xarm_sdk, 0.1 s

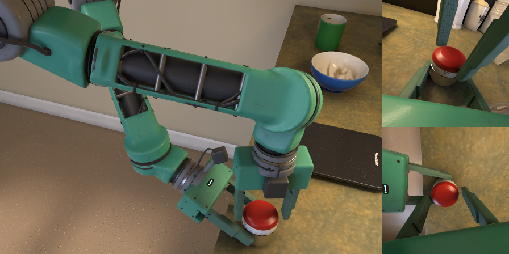R 562 -106 57, 0 0 -100, 92 39 0, 72. L 560 -106 18, 93 -12 -35, -13 -99 0, 61. Base. Camera 591 -531 593, -27 71 -64, 93 37 1
right.set_servo_cartesian([562.5, -105.9, 57.3, 179.8, -0.1, 113.2])
right.set_gripper_position(588)
left.set_servo_cartesian([559.9, -105.5, 18.4, 179.5, -69.7, -7.1])
left.set_gripper_position(498)
base.move(0.0, 0.0, 0.0)

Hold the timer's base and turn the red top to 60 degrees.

right.set_servo_cartesian([562.6, -105.9, 57.3, 180.3, -0.1, 113.3])
right.set_gripper_position(425)
left.set_servo_cartesian([559.4, -105.6, 18.1, 179.6, -69.6, -7.2])
left.set_gripper_position(425)
base.move(-0.1, 0.0, 0.0)
